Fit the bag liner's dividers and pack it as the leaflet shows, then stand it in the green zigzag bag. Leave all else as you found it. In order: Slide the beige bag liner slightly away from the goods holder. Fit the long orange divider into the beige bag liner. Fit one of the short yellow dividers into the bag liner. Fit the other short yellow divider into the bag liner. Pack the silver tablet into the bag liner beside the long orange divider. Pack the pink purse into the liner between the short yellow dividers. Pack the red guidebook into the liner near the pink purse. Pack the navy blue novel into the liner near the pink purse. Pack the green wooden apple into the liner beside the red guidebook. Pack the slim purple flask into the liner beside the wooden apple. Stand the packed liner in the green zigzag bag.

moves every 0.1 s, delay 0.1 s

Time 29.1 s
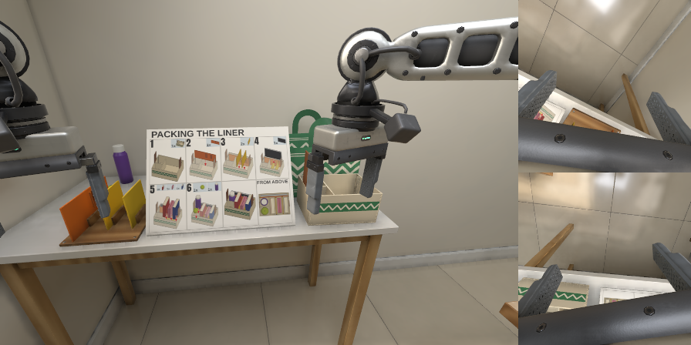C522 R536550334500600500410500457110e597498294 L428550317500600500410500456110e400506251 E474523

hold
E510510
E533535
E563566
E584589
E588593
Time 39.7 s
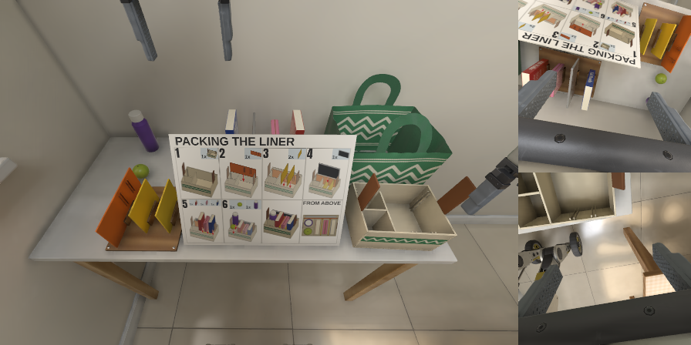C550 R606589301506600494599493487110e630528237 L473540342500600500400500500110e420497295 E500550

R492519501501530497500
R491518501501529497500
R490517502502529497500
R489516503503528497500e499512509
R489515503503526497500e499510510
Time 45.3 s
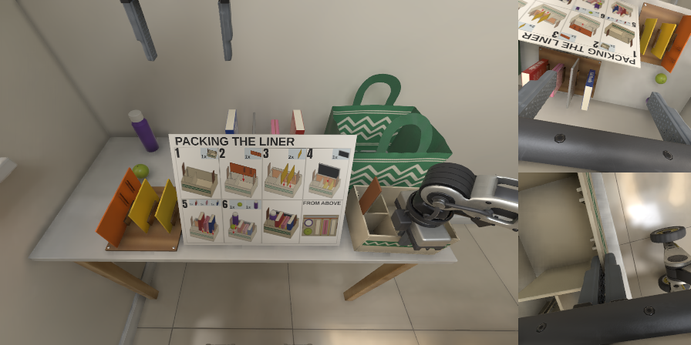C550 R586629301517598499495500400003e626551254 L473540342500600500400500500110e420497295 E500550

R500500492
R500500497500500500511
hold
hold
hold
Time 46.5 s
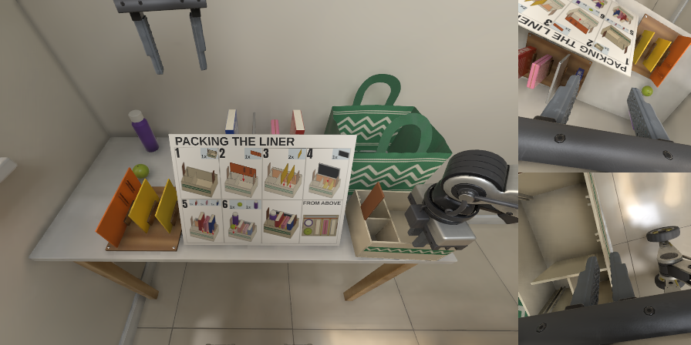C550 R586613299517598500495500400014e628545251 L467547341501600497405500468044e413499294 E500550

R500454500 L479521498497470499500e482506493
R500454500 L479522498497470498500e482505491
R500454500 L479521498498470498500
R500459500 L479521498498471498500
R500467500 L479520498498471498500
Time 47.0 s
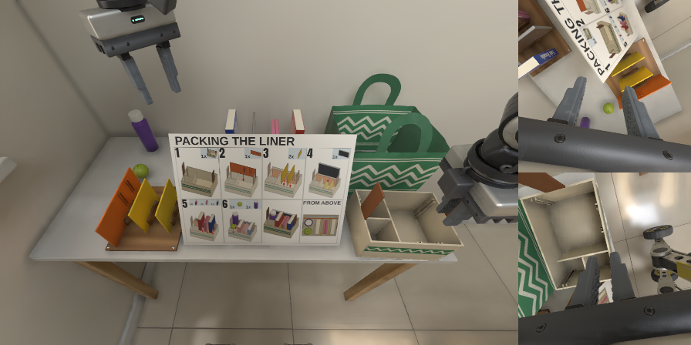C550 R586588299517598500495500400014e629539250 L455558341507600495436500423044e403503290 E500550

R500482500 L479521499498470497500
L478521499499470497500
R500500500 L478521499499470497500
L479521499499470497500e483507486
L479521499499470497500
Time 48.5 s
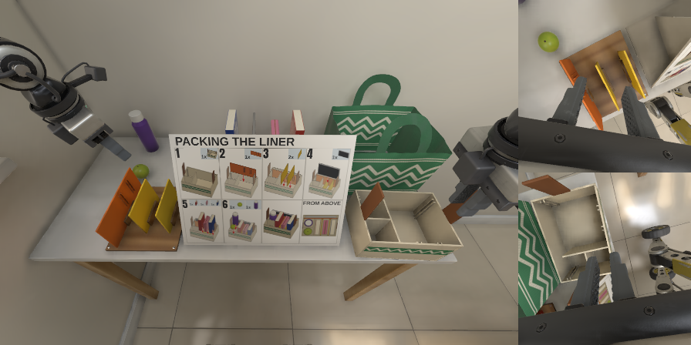C550 R586584299517598499495500400014e629538250 L420593340514597521584500445044e378523267 E500550

L477521500503470499500e493514488
L476522500503470499500
L476523499503471499500
L482525500502478500500
L489525499501486500500
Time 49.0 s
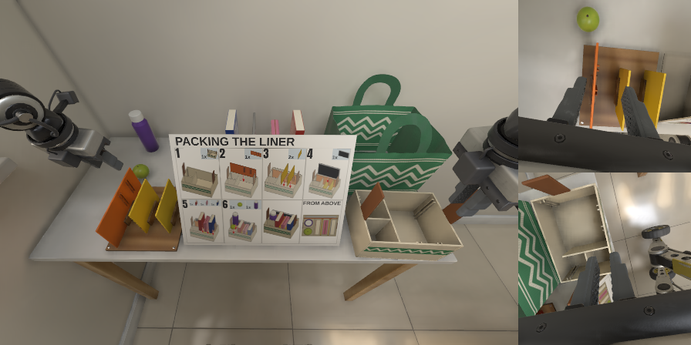C550 R586584299517598499495500400014e629538250 L408605340502595530600500493044e376529263 E500550

L495516500501493500500
hold
hold
hold
L500512499499500500482
L500525499
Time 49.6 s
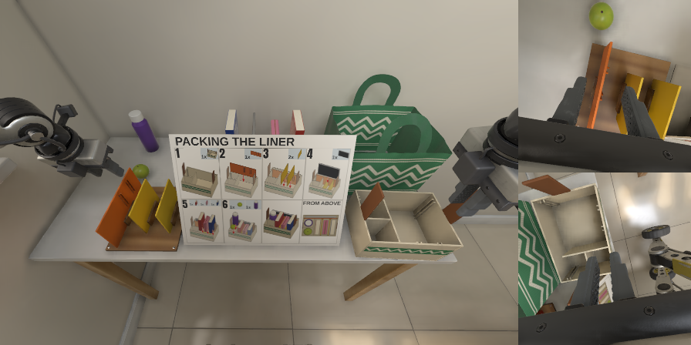C550 R586584299517598499495500400014e629538250 L407609340500595531600500499044e376530264 E500550

L499531499
Re500499500 L500530499e503514507
L500526499
L500521500
L500511501
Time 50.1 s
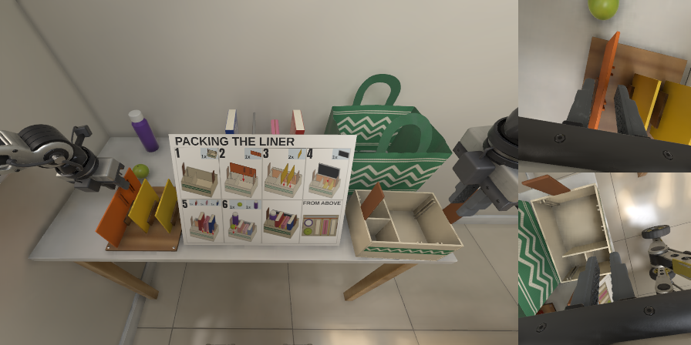C550 R586584299517598499495500400014e629538250 L407625339500595530600500499026e378535268 E500550

L500504500
hold
L500500500500501500474
hold
hold
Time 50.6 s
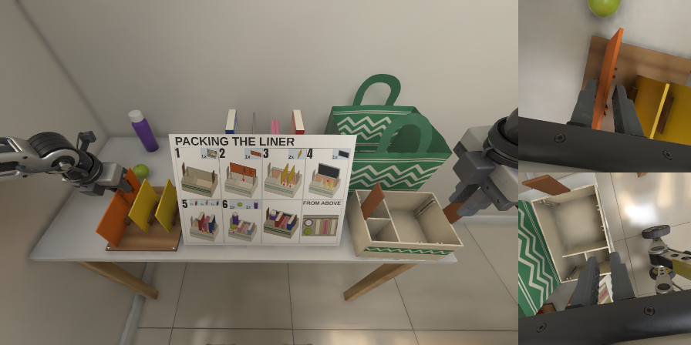C550 R586584299517598499495500400014e629538250 L406626339500595530600500499004e378536268 E500550

hold
hold
hold
L501486500
L501471500
L501459500
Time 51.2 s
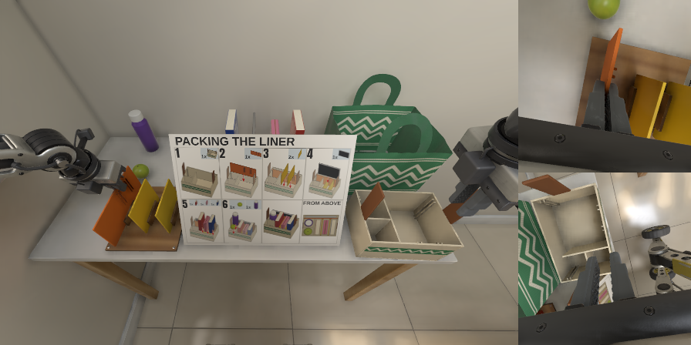C550 R586584299517598499495500400014e629538250 L407620339500595531600500499003e377534266 E500550

L501454499500500500500
L502449498500501500500
L505448495500503500500
L512451489500507500500
L521457482500511500500
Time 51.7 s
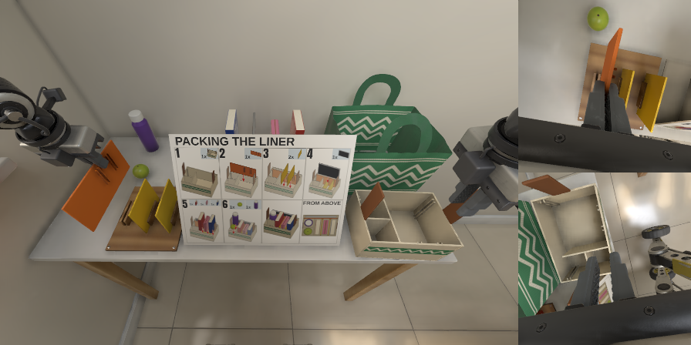C550 R586584299517598499495500400014e629538250 L409594337502595531600500494003e374530257 E500550

L528466476499515500500
L532473474499517500500
L534478475500518500500
L536480478500518500500e501493501
L538481483499518500500e503488509
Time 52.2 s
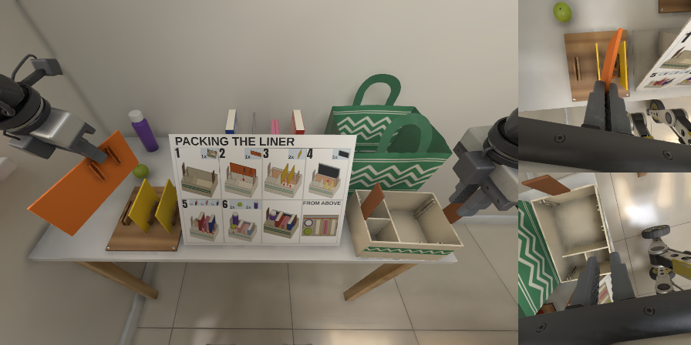C550 R586584299517598499495500400014e629538250 L426579324511595529593501464003e373528254 E500550

L540480488499519500500
L541480494499519500500
L542480498500518499500
L543481501500518499500
L542481503500517500500
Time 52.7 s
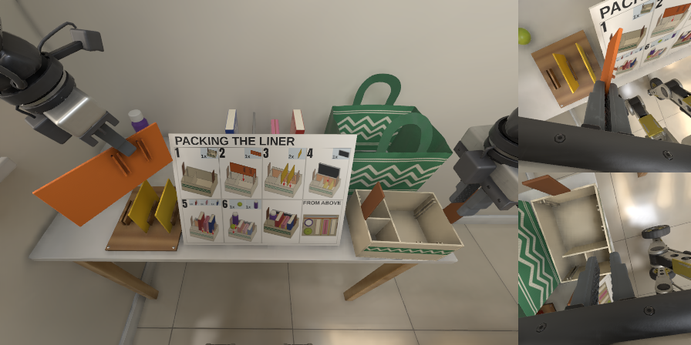C550 R586583299517598499495500400014e629538250 L448568321520595523575500434003e379519266 E500550

L536484503500515500500
L527488503500511499500
L514494501500506499500
hold
L500500500
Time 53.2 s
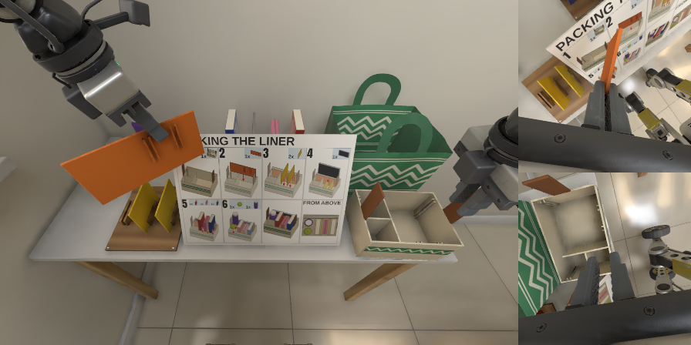C550 R586583299517598499495500400014e629538250 L460563322524595519563500422003e385515275 E500550

hold
hold
B500500494
B500500483
B500500471
B500500460
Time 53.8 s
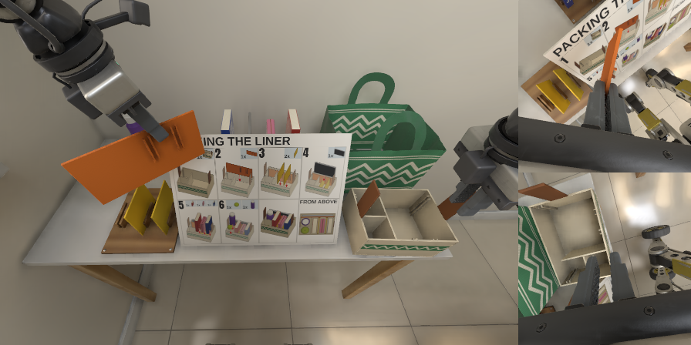C550 R586583299517598499495500400014e629538250 L460563322524595519563500423003e385515275 E500550

R501500499 L501500500 B500500449
B500500440
B500500433
B500500428
B500500424
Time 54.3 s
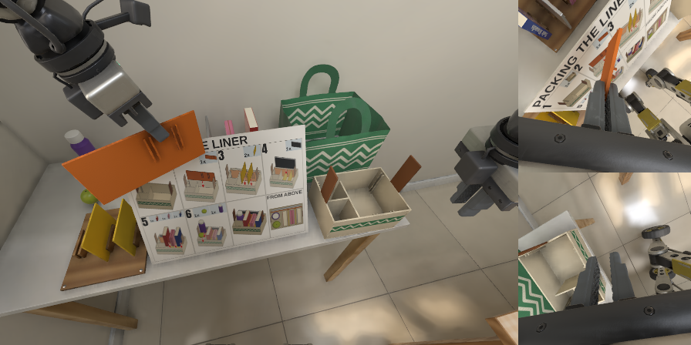C550 R586583299517599499495500400014e629538250 L460563322524595519563500423003e385515275 E500550

L501499500 B500500422
B500500421
B500500423
B500500427
L499500500 B500500433
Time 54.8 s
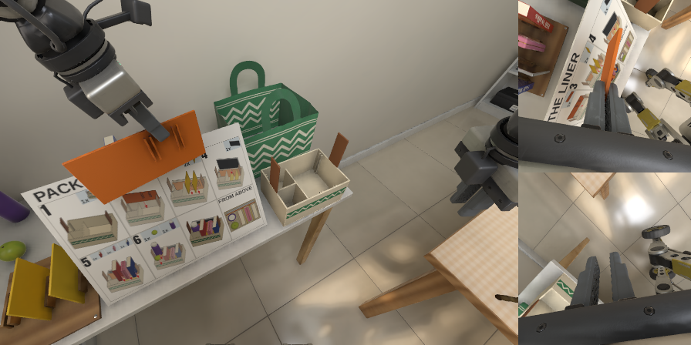C550 R586583299517599499495500400014e629538250 L461563322524595519563500423003e385515276 E500550

B500500441
B500500450
B500500460
B500500471
L499500500 B500500482
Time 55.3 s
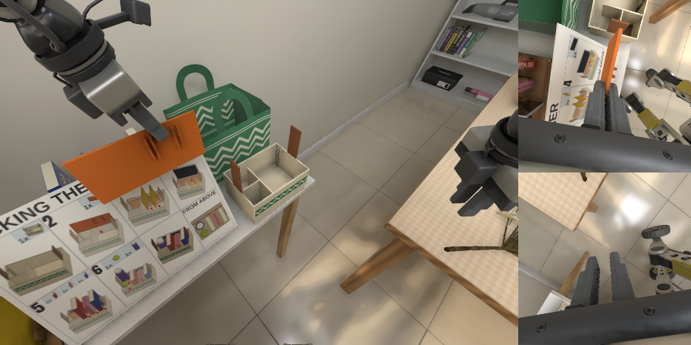C550 R586583299517599499495500400014e629538250 L460563322524595519563500423003e385515275 E500550

R499500501
L499500499
hold
hold
hold
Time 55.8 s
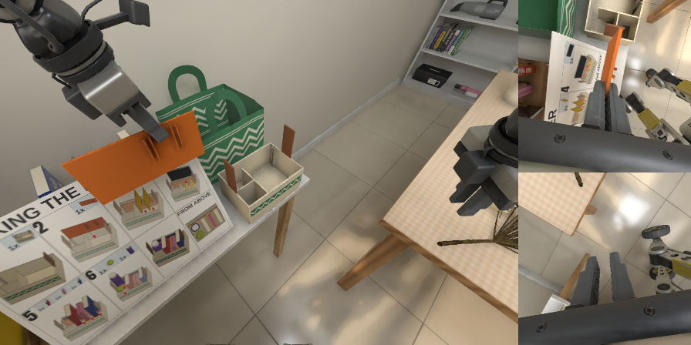C550 R586583299517598499495500400014e629538250 L460563322524595519563500423003e385515275 E500550

L509501510
L518503521
L526504530
L530504535
L533505537
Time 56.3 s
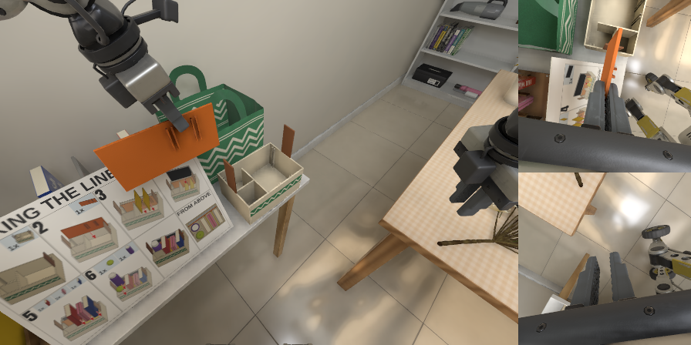C550 R586583299517598499495500400014e629538250 L470564333523595519563500423003e395513287 E500550

L534505538
L533504539
L533504539e541500525
L533505538
L533505538501499500500
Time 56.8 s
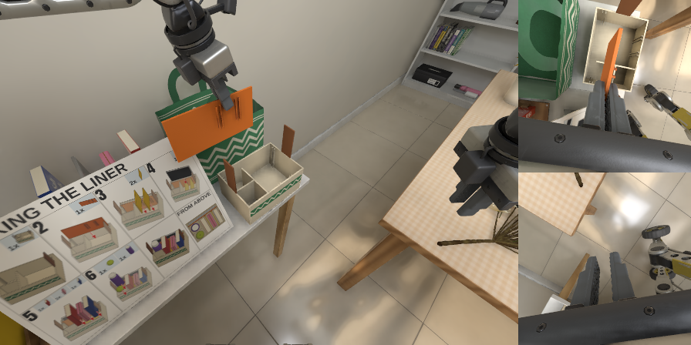C550 R586583299517598499495500400014e629538250 L488567353523595519563500422003e416514301 E500550

L533505538
L531507536
L522513526
L512517515
L504512507
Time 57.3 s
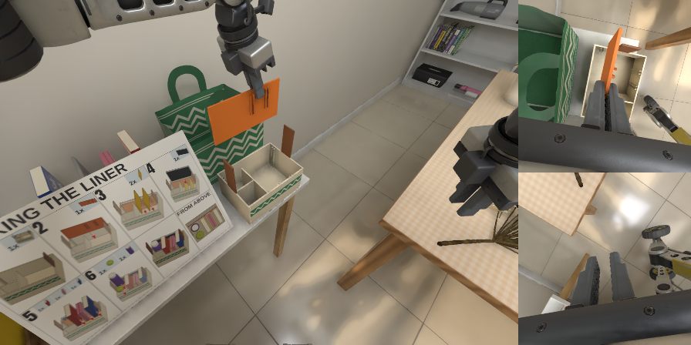C550 R586584299517598499495500400014e629538250 L501573369523595519564500423003e436520308 E500550

hold
hold
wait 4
L499499500
hold
hold
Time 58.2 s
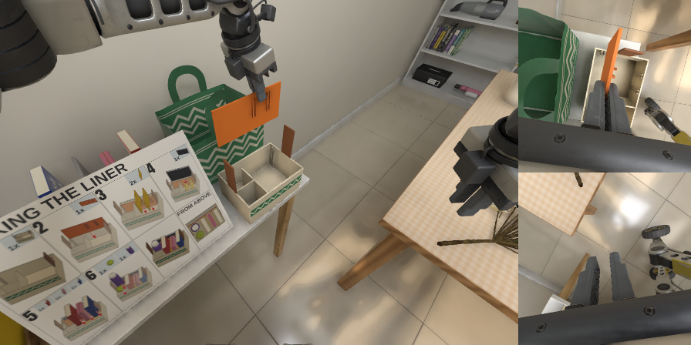C550 R586584299517598499495500400014e629538250 L502574369523595520564500423003e437520308 E500550

hold
L499510499
L497522498
L497534498500499499500
L498539499
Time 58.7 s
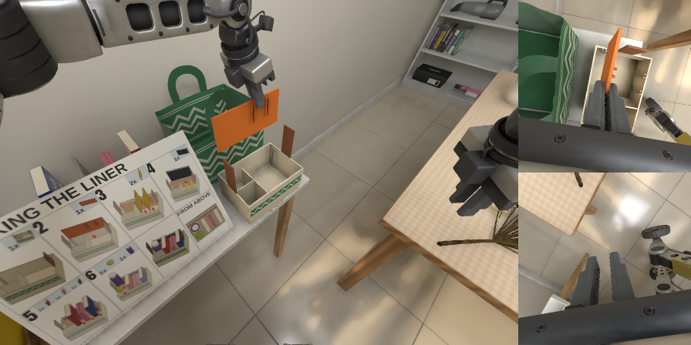C550 R586584299517598499495500400014e629538250 L501582369524595520564500423003e435524309 E500550

L500540499500500500500
L500536500
L500528500
L500520500
L500511500
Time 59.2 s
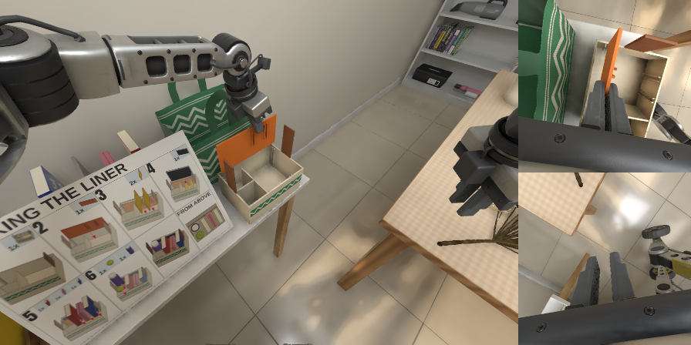C550 R586584299517598499495500400014e629538250 L501600368524595520564500423003e436533309 E500550

hold
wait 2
L500501500
L500503500
L500505500
L500505500
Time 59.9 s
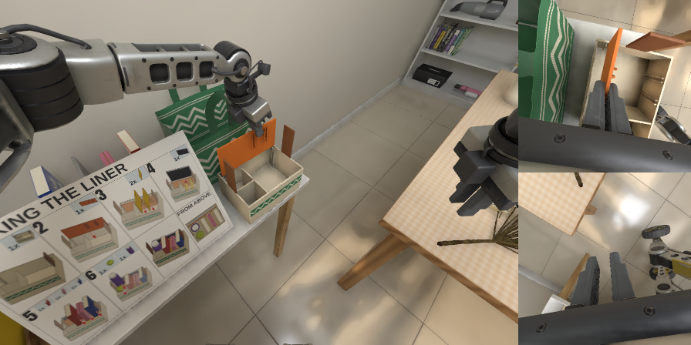C550 R586584299517598499495500400014e629538250 L501602369524595520564500423003e436534309 E500550

L500505500
L500505500
L500508500
L500510500
L500507500
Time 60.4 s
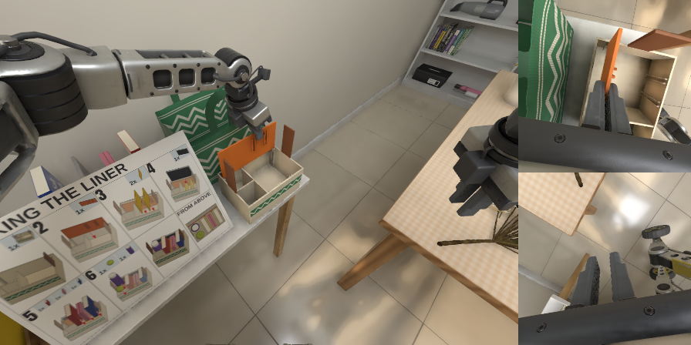C550 R586584299517598499495500400014e629538250 L501605369524595520564500423003e437536309 E500550

hold
hold
L500510500
L500522500
L500531500
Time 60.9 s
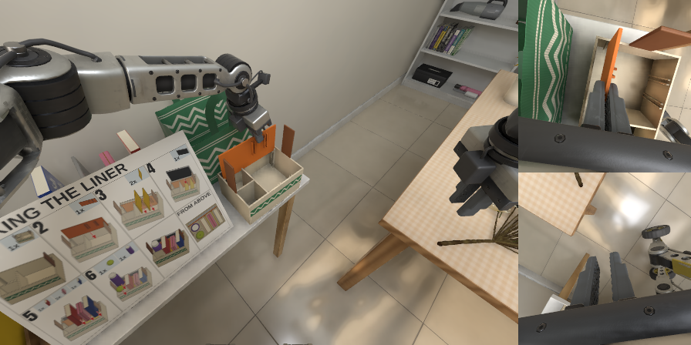C550 R586584299517598499495500400014e629538250 L501609369524595520564500423003e438539309 E500550

L500532500
L500531499
L500528500
L500521500
L500513500
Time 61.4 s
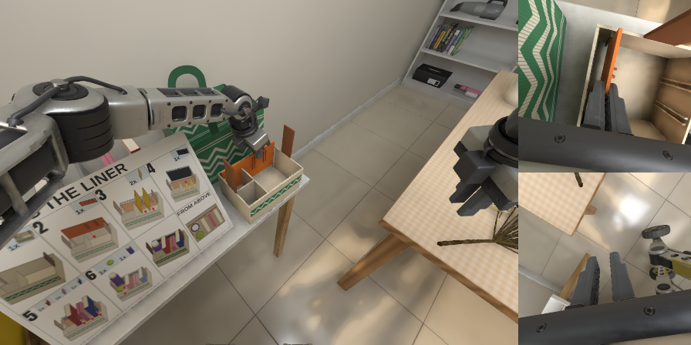C550 R586584299517598499495500400014e629538250 L501625369524595520564500423003e442548308 E500550

L500506500
L500502500500500500511
hold
hold
hold
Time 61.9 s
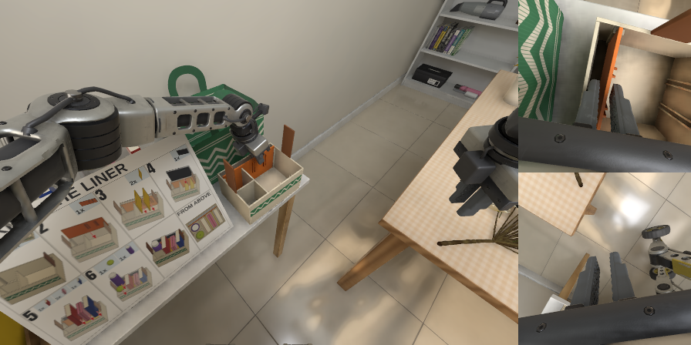C550 R586584299517598499495500400014e629538250 L501628368524595520564500423014e442549308 E500550

hold
hold
L500486500
L500472500
L497460498500498500500e485471503
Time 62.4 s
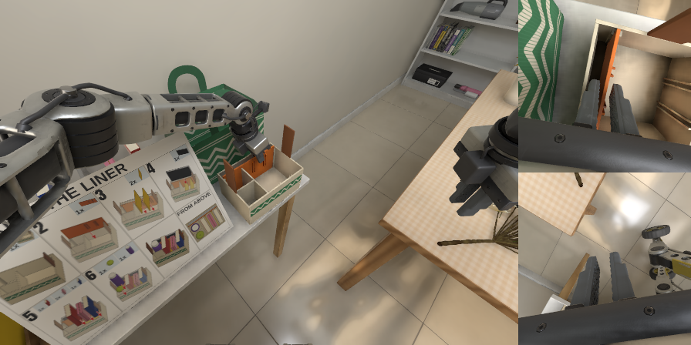C550 R586584299517598499495500400014e629538250 L501622369524595520564500423014e440546309 E500550

L493457493500496499500
L485458484501491499500
L477462475502486498530
L473466471502483498500
L471468470502483498500
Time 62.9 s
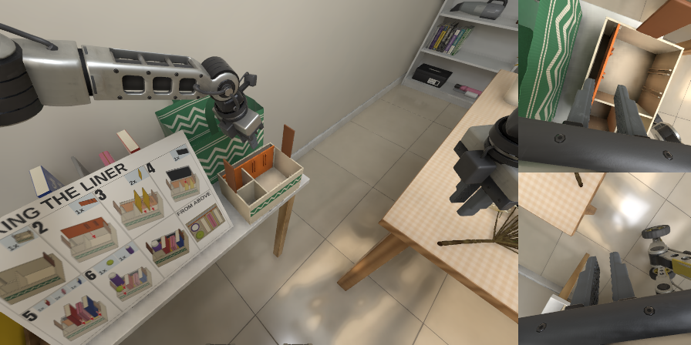C550 R586583299517599499495500400014e629538250 L492600359522594527578500437044e422528306 E500550

L471472469502483498500
L471475469503482498500
L470479469503482499500
L470482469502482499500
L470485469502482499500e475487479
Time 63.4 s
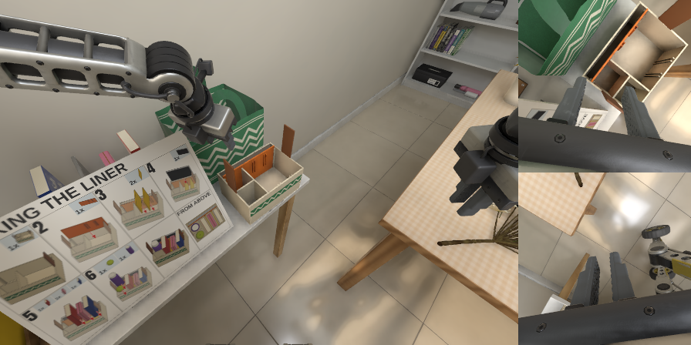C550 R586583299517599499495500400014e629538250 L476587342514591538594500465044e404517295 E500550

L470487469503482499500
L469489469503482500500
L470492470503482500500
L475495475502485500500
L482497481502489501500
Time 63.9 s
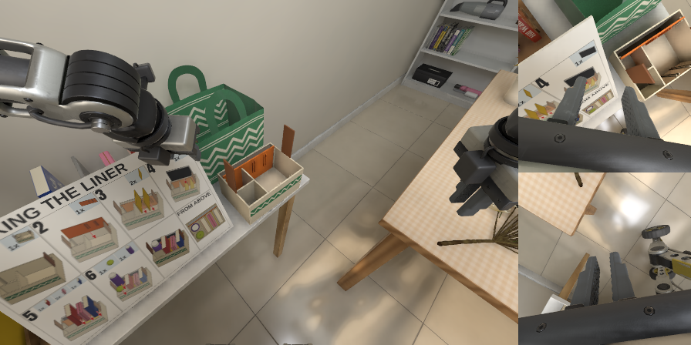C550 R586583299517599499495500400014e629538250 L461582326502589546600499496044e392515284 E500550

L490499490501494501500
hold
hold
hold
L500500500
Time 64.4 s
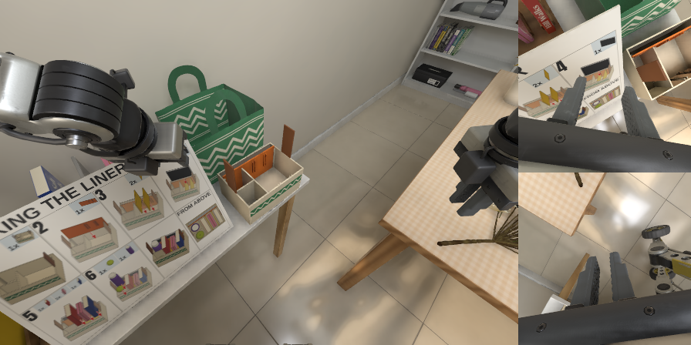C550 R586583299517598499495500400014e629538250 L458582324499588547600500501044e390515283 E500550

hold
B500500503
B500500511
B500500523
L499500500 B500500535
R499500501 B500500546
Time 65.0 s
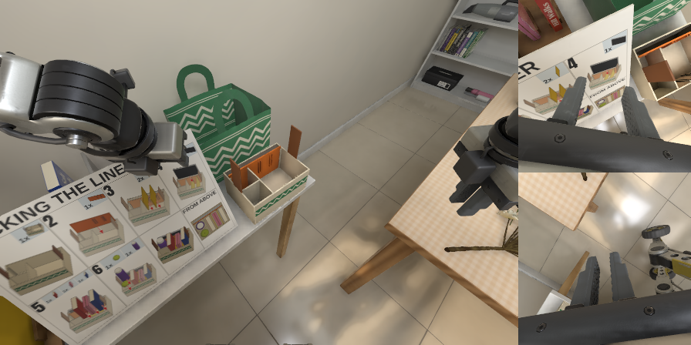C550 R586584299517599499495500400014e629538250 L458582324499588547600500501044e390515283 E500550

B500500555
L499500500 B500500563
B500500570
B500500575
R499500500 L500500500500499500500 B500500578
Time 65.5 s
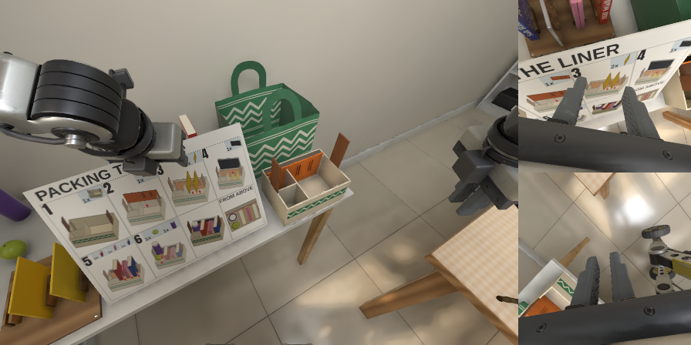C550 R586584299517598499495500400014e629538251 L458582324499588547600500501044e390515282 E500550

B500500579
B500500577
B500500574
B500500569
B500500563
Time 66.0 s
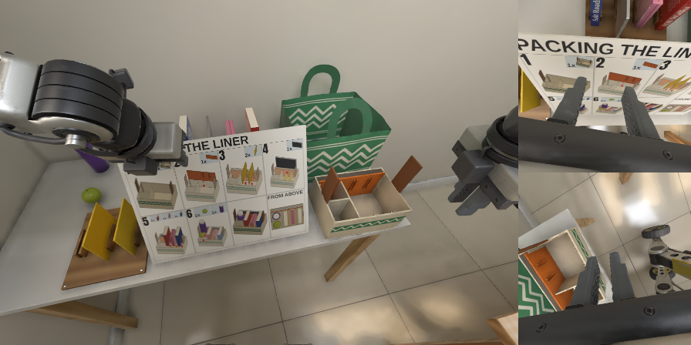C550 R586584300517598499495500400014e629538251 L458582324499588547600500502044e390515283 E500550

B500500555
R501500500 B500500545
B500500534
R501500499 L501500500 B500500522
B500500510
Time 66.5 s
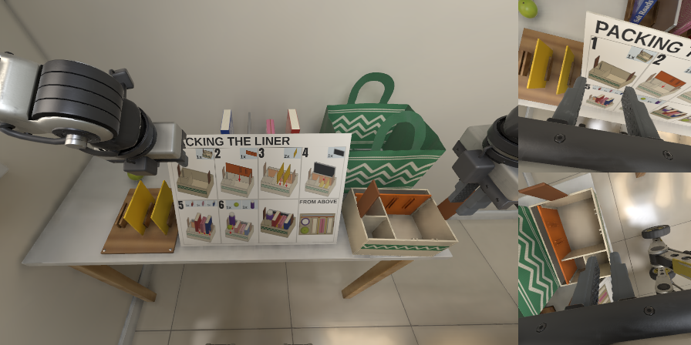C550 R586583299517598499495500400014e629538251 L458582324499588547600500502044e390515283 E500550

R501500499 L501500500500501500500
hold
R500500500
hold
hold
L489508501
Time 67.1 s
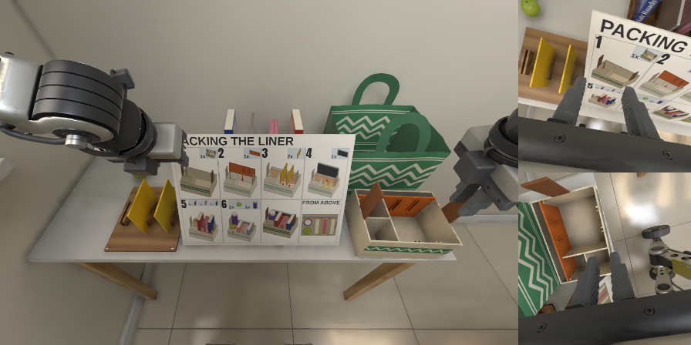C550 R586584299517598499495500400014e629538250 L458582324499588547600500501044e390515283 E500550

L477516502
L467524503
L461528504
L458530504500501500500
L458530504
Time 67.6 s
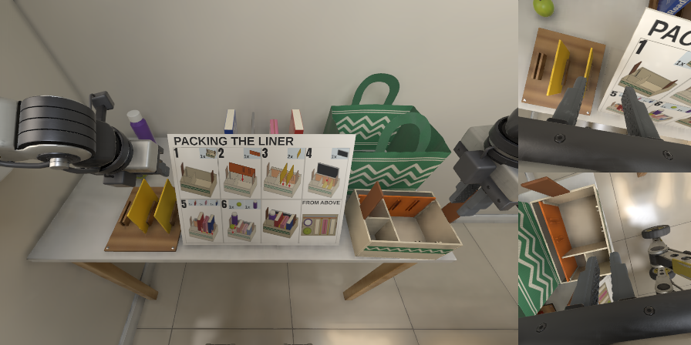C550 R586584299517599499495500400014e629538250 L441594326500588547600500501044e379525269 E500550

L458529504
L460528504
L466524503
L475518502e494510484
L487509502e497506492
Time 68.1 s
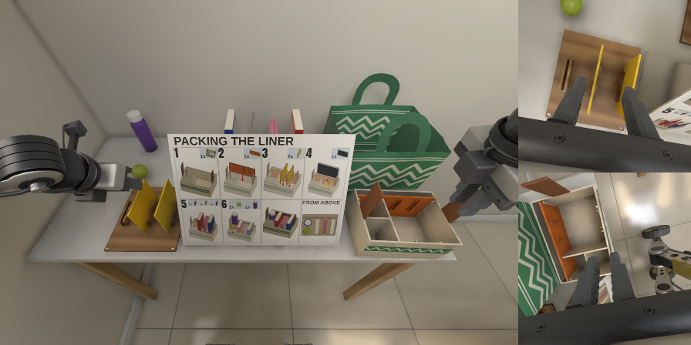C549 R586583299517598499495500400014e629538250 L422607327500588547600500500044e373532255 E500550

L496502501e499502498
Le500500500
hold
L500500500
L500500500
L501500500
hold
